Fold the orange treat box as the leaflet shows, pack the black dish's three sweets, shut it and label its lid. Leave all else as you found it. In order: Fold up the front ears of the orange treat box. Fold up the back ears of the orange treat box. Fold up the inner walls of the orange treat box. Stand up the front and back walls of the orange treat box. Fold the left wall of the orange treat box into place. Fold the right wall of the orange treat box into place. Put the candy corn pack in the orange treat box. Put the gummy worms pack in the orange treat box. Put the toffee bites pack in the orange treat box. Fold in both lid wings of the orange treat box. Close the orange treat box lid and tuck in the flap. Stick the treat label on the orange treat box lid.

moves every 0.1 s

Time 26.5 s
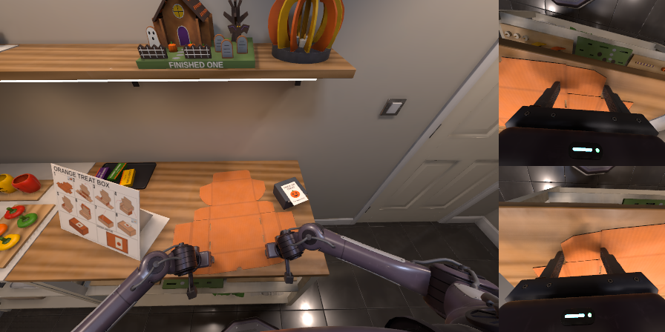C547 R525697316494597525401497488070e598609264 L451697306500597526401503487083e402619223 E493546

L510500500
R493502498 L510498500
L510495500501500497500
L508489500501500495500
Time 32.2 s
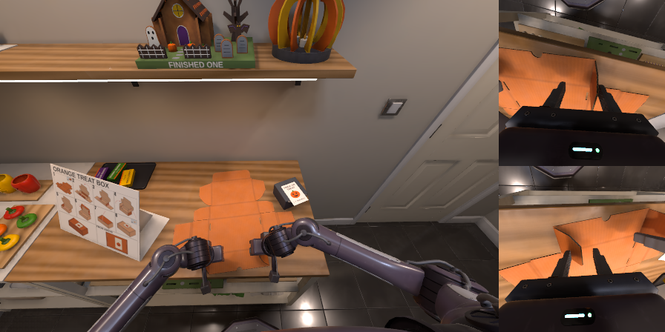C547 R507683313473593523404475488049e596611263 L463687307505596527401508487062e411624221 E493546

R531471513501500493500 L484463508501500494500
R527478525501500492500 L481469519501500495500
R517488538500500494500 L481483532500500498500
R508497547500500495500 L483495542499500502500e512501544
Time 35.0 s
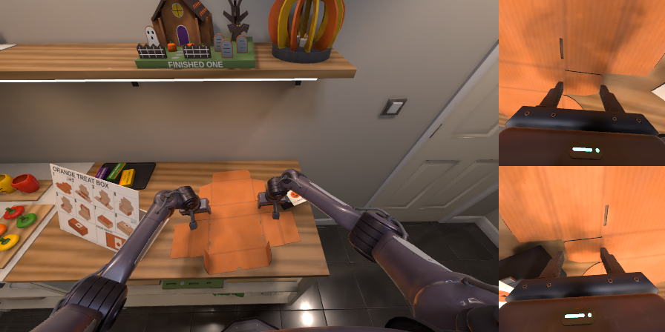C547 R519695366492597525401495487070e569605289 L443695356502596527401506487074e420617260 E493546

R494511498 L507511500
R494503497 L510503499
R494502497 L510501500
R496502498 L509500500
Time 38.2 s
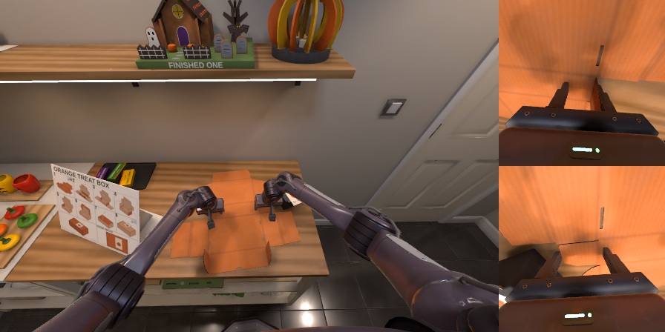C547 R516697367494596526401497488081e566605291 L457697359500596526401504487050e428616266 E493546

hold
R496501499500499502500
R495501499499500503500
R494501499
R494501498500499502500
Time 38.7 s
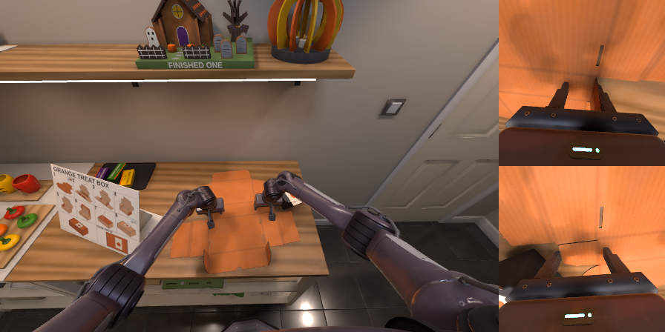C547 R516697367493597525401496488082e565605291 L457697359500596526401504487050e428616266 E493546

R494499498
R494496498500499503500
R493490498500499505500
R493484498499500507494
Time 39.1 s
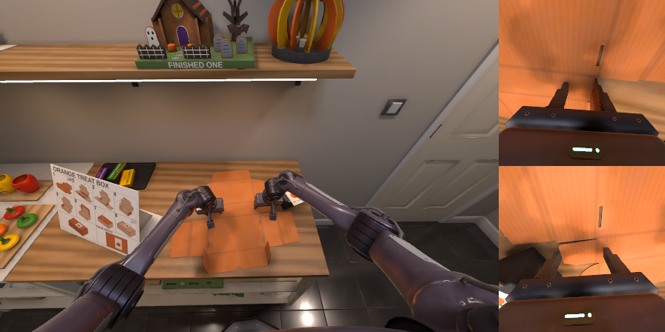C547 R516695366490596525401493487082e567605290 L457697359500597526401504487050e428616265 E493546

R491479498499500510500
R488475497499499512484
R485474496498499513500
R482477496498500513472 L502501498500500500500
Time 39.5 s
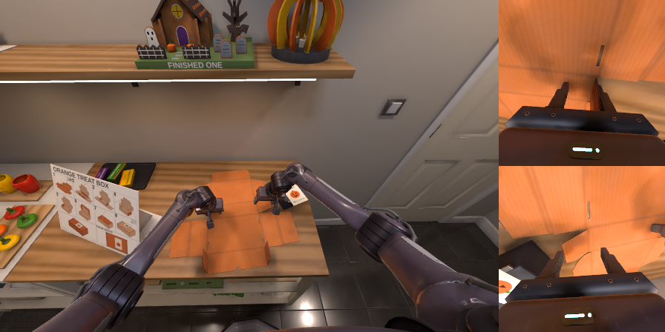C547 R513684366476594523403479488065e572605289 L456697359499596526401503486050e428616265 E493546

R473484495499499512500
R466493493498499510484
R467503494498500507500
R472506496500500504493 L501502499
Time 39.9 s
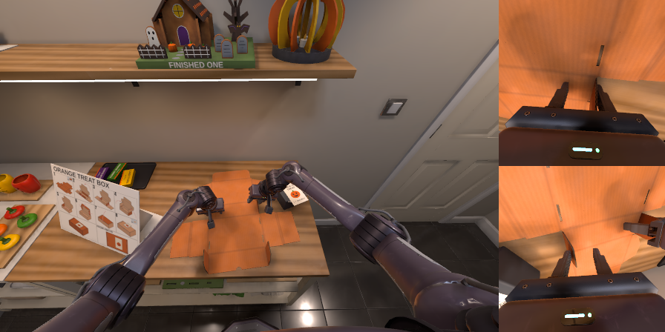C547 R503682365466592521406468488042e570606289 L458697359500596526401503487051e428616265 E493546

R476515495501500501500
R480522496501500498500
R486526497501500495500
R490524498501500494500
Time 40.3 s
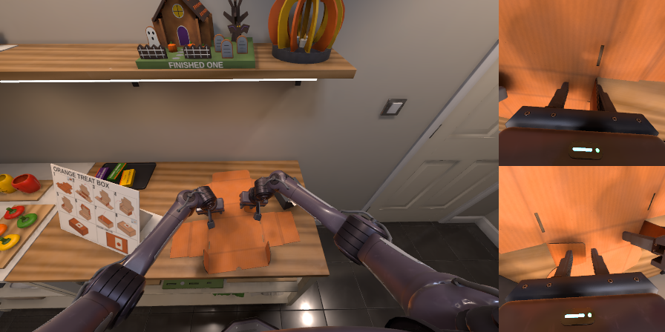C547 R493692363470593522405472488035e561608289 L458697359500596526401503487050e429616265 E493546

R496515498501500495500
R501502499500500497513 L501499499500500500512
R510486500499500500500 L500488499500500499500
R520470502500500502527e525495502 L497473499500500497500
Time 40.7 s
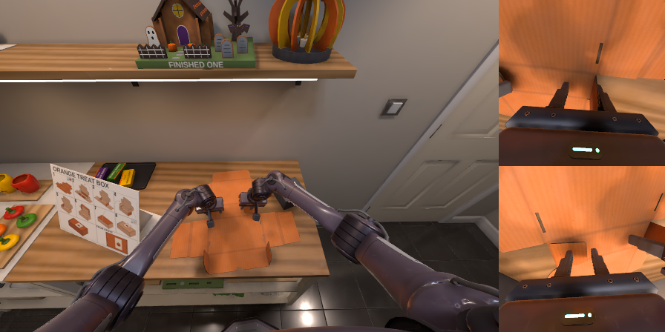C547 R496690363473594522404475488035e560607289 L457694358501596526401505487050e428616264 E493546

R527462503501500501500 L493462497501500495500
R531463501500500497534 L490460494501500494520
R536469499500500494500 L484462491501500493500e496503493
R539477498501500493500 L478468486501500494500
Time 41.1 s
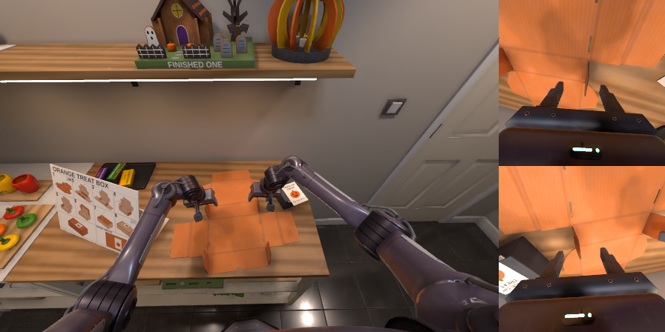C547 R510676364478595523403480488070e572604289 L451677356510595528402514487070e425619259 E493546

R542488493501500494500 L472481477500500499500
R542496488500500496500 L469495468499500504514
R541505482500500497500 L470506465499500505500
R538512477500500496500 L473513466499500505500
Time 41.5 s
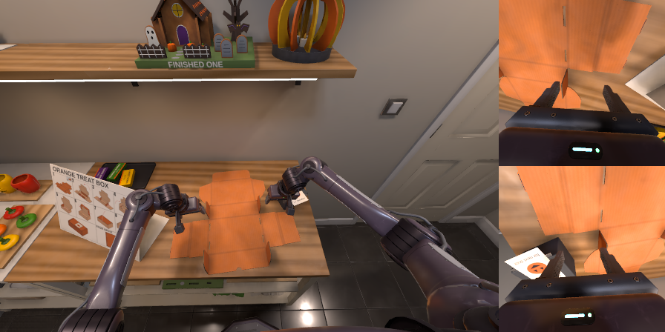C547 R526675359483596524402486488070e585603283 L440675345506596528401510487084e422623248 E493546

R534519474501500496500 L476518469
R530523473501500496500 L478522472499500502500
R528525471500500495500e521498481 L479525473499500502500
R525523473500500496500 L481523475500500502500
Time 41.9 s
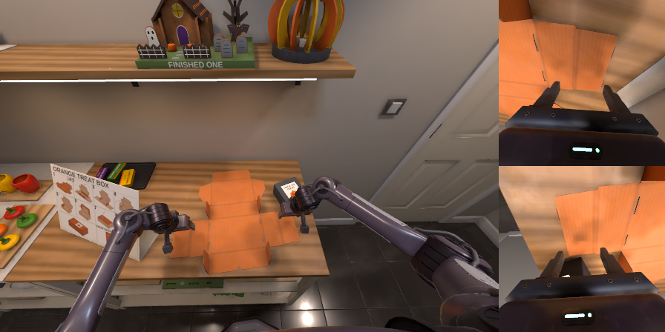C547 R541686347491596525401494487070e596603274 L429686331502596526401506487084e413624236 E493546

R515514483501500498500 L488514484
R505505493
hold
hold
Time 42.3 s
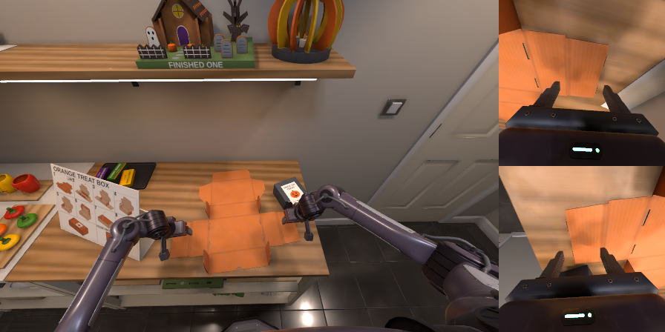C547 R544688344492596526401495487070e599603271 L427688329501596527401505487084e410623232 E493546

hold
hold
hold
L500499497
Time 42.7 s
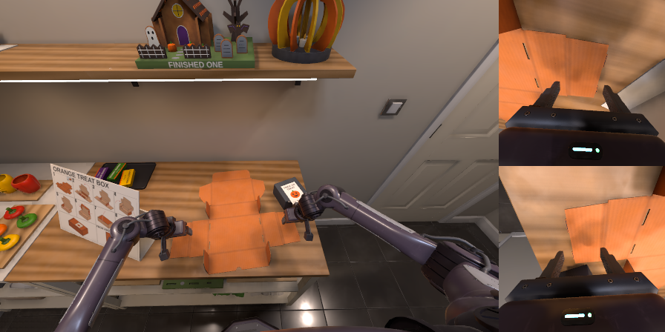C547 R544688344491596525401495487070e599603271 L427688329501596527401505487084e410623232 E493546

L500499498
hold
hold
R495509498500500500510 L499509499500500500496
R491518496 L498519498500501499500
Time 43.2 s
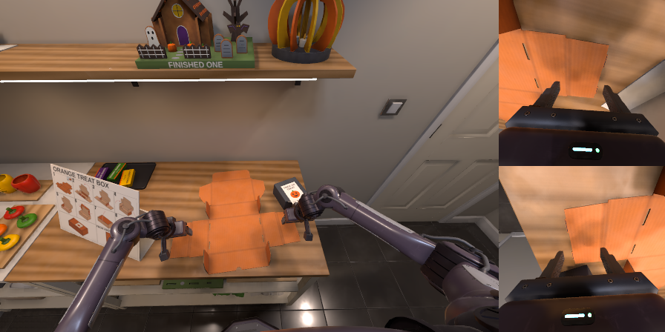C547 R543689344491596526401495487070e598603271 L427689329501596527401505487084e410623232 E493546

R492520496499500499500 L498520498
R494517498500500498500 L501516499
R494509498 L506509500
R494503497 L510502501
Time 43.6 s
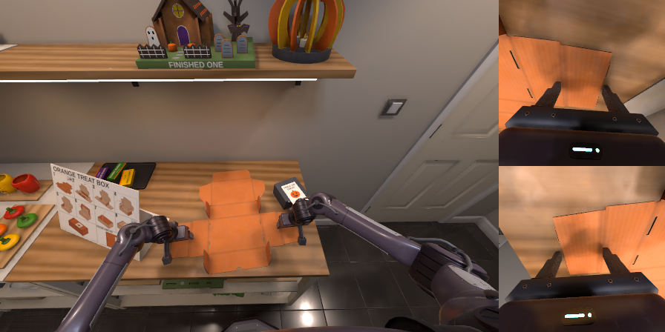C547 R540697343493597525401496488080e595606271 L427697328502596526401506488080e409623232 E493546

R495501498 L510500501
R496502498
L507498500
L507495500
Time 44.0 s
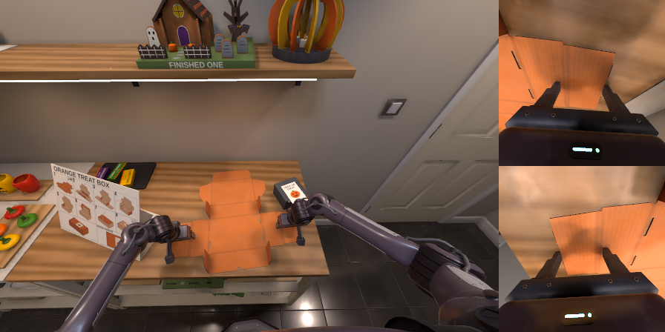C547 R539697343494597525401497488080e594607272 L428697329501596526401504487082e410623233 E493546

L508490500
L509486501500500497494
L512481501501500496500
L515478501501501496483
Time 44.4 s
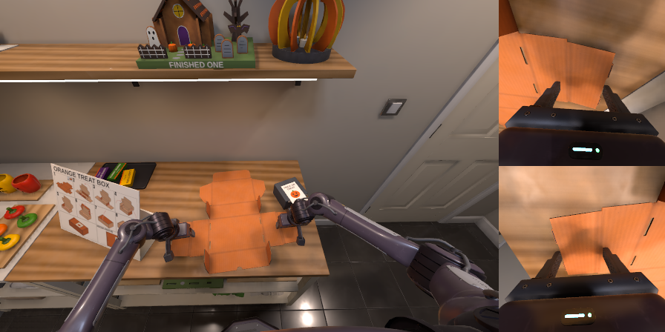C547 R540697343494597525401497488080e594607272 L429691329502596526401505486083e411623232 E493546

L518479501501501496500
L521482502501501494472
L528488502501501490500
R493502498 L533495503501501486483
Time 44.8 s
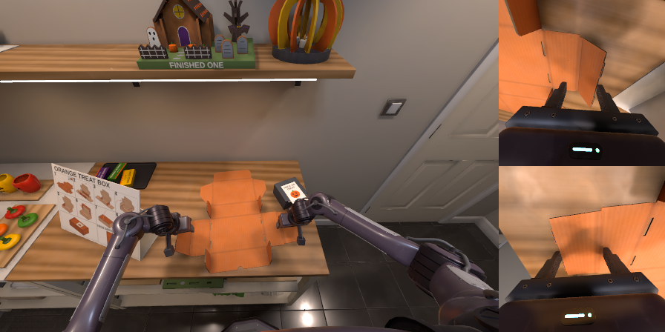C547 R540697344494596526401497488081e594607273 L434682331506596528401510487057e416625235 E493546

L534504503502501483500
L526506504502500484492
L523512502502500489500
L519520501501500496500
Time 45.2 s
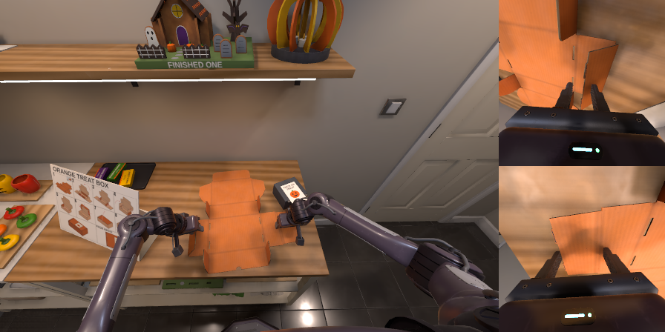C547 R539697343494597525401497488081e594607272 L447685332525592529405530488035e421627234 E493546

L514524500500500502500
L509524500499500505500
L504516499499500504500
L499504499500500504516
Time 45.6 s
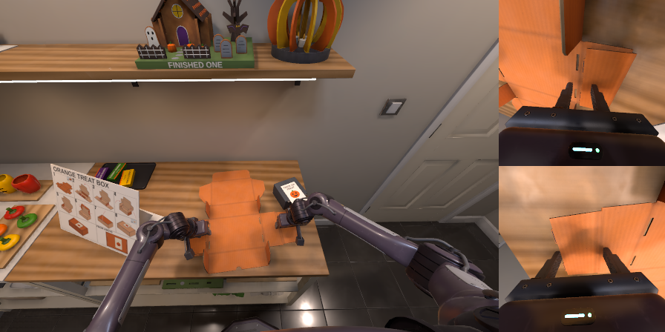C547 R538697343494597525401497488081e593607272 L451694332521593529404525488035e421627234 E493546

L491491498499500506500
L482483496498500510500
L475494496498500513500
L474510496498500514500
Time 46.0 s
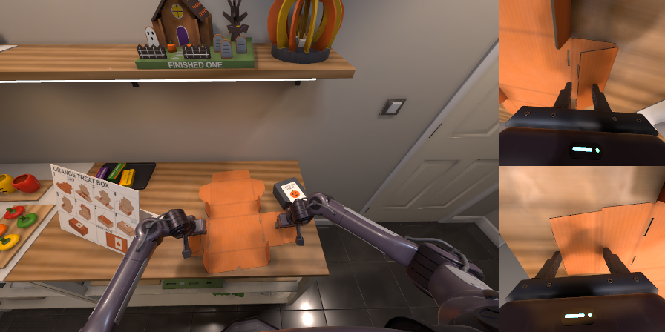C547 R538697344494597525401497488081e593607272 L445690331508596527401511488045e418626234 E493546

L482518497499500509500
L493518499
L499511499
hold
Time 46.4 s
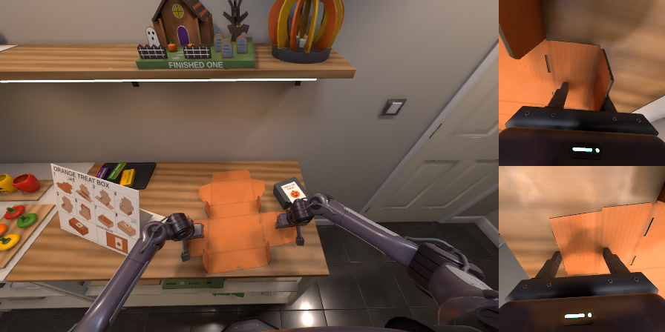C547 R539697343494597525401497488081e594607272 L440697331500597526401503487051e415625235 E493546

hold
R496501498500499502500 L502501499
R495500498499499503500
R494501499
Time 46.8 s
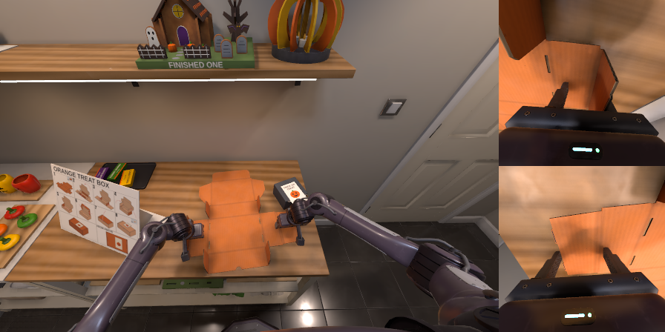C547 R538697343493597525401496487081e594607272 L440697331500597526401503487051e414625235 E493546

R493500498500500502500
R493499498
R493496498
R492491498
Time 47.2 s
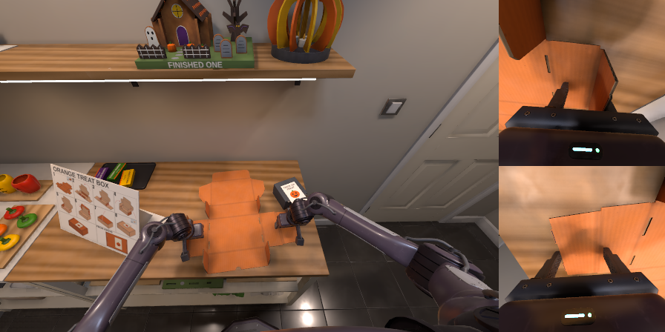C547 R538696343493597525401496488082e593607272 L440697331499597526401503487051e414624235 E493546

R492486498500499503494
R490481498500499504500
R487479498499500504484
R484479497499500505500
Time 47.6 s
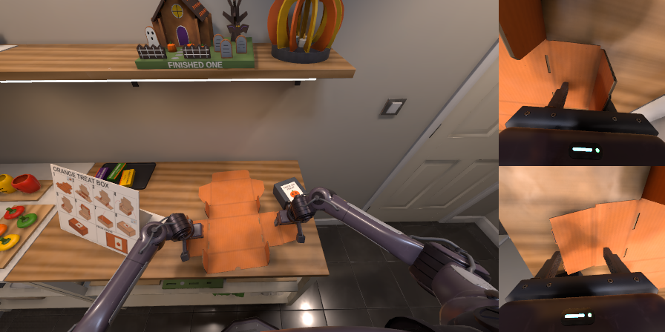C547 R536690343491597525401494488082e595606272 L440697331499597526401503487051e414624235 E493546

R481480497500499505472
R475484495499499509500
R468490494498499514479
R465501493497499517500
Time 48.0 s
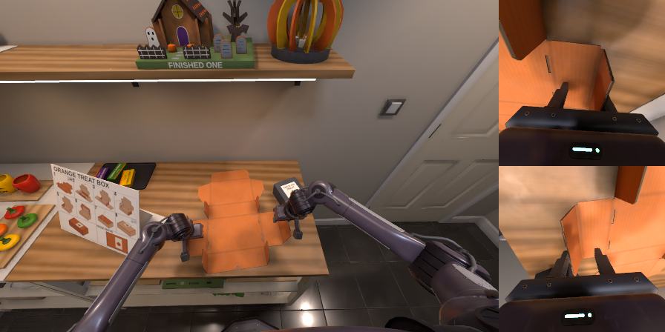C547 R529682342481595523402484487042e594606273 L440697331499597526401502487052e414624236 E493546

R473504497498500516493e498505497 L504502500500500499500
R477512496499500511500e494506499
R481520497500500504500
R486524497500500498500
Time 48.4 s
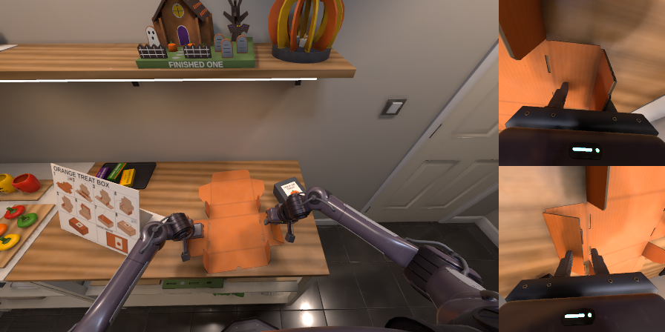C547 R518687341467592522406469488035e592609271 L440697331499597526401503487051e414625235 E493546

R491524497501500495500 L502501499
R496516498501500495500
R500504499500500497513 L501499499500500499511
R509486500499500500500 L499488499500500498500
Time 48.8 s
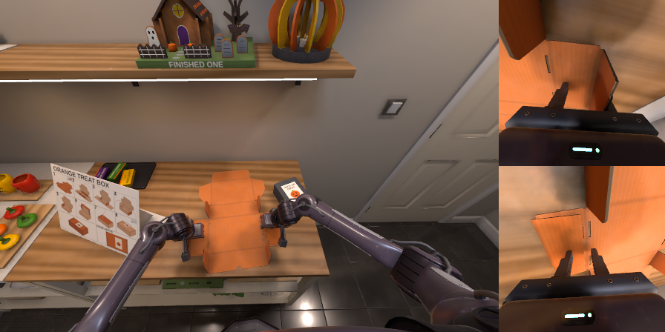C547 R516694341473594523404476487035e588611272 L441697331500597526401503487051e415625235 E493546

R518471501500500502527 L496475499501500497500e504501498
R526465502500500500500 L493466498501500496500e508502498
R528467502500500498500 L491463498501500494500e516505502
R529470504501500495500 L488461498501500492500e523506508
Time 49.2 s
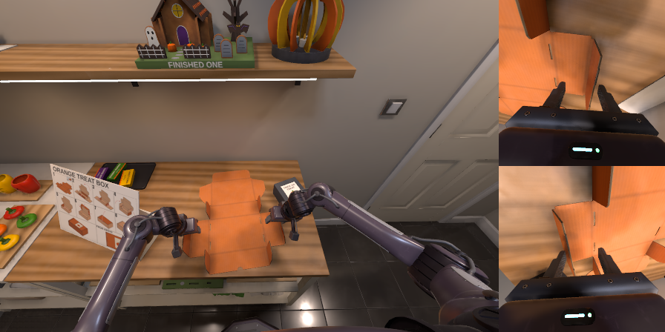C547 R525681341474594522404476487062e595606271 L437684330506596527401510487062e418626233 E493546

R529474504501500493500 L487464497501500492500
R518484503501500495500 L491478498
R506495500 L497492499
R500499499
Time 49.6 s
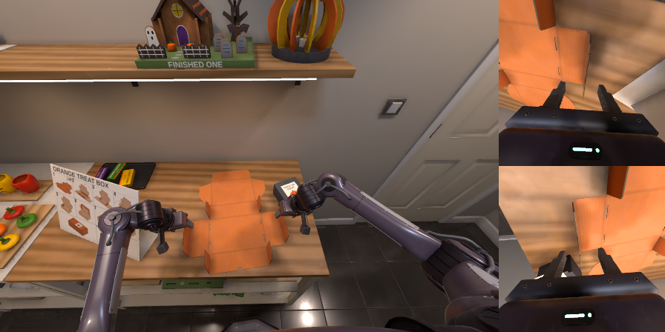C547 R533674342480595524402482487062e599602271 L434674330513595528402517488062e425627236 E493546

hold
R499498498500499499522 L501499499500501500510
R497492494499493498500 L507492501501506500500e496497509
R495487490499485498500 L515487502502511500500e470489513
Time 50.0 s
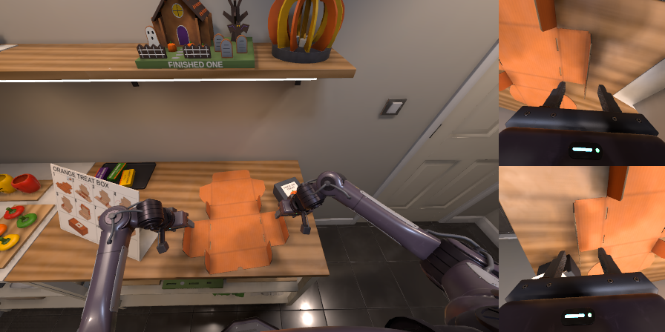C547 R533673342480595522403484483062e599602273 L435673330514595528402517491062e424627237 E493546

R494490488499482497500 L520490501502515501500e461486513
R493495487499482497500 L522497499502517501500e474488511
R492498486499482497500 L526499500502517500500e486491511
R493499485499482497500 L528498501502517500500e490492513
